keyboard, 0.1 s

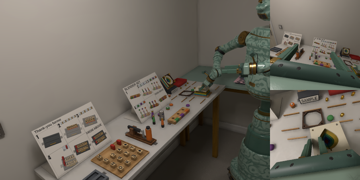R 497 767 1789, -51 77 38, 59 -1 81, 23. L 470 403 1180, -88 7 47, 47 11 88, 110. Base. Camera 837, -5 37 93, 99 12 0

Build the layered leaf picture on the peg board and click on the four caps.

R> a1 f4 x2
